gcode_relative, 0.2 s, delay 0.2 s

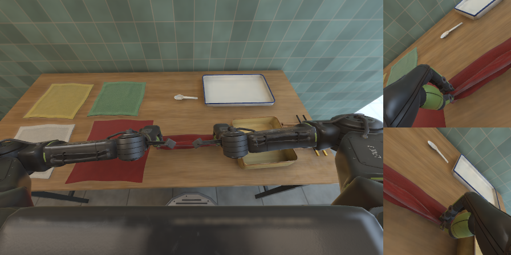R 367 -110 44, 1 -5 -100, 100 1 1, 0, tips 15 38 125, 24 48 125, 7 50 126, -10 43 56, -22 42 51. L 357 139 47, 0 -5 -100, -100 -1 0, 0, tips 15 -40 125, 24 -50 125, 6 -50 125, -10 -43 56, -22 -42 51. Base. Head 0 57. Camera 92 0 585, 54 0 -84, 0 -100 0

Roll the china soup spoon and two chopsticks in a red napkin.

T1 G91 G1 X-0.6 Y-0.3 Z0.0
T2 G91 G1 X-1.1 Y0.1 Z-0.1 A0.0 B0.3 C0.0 S0.0
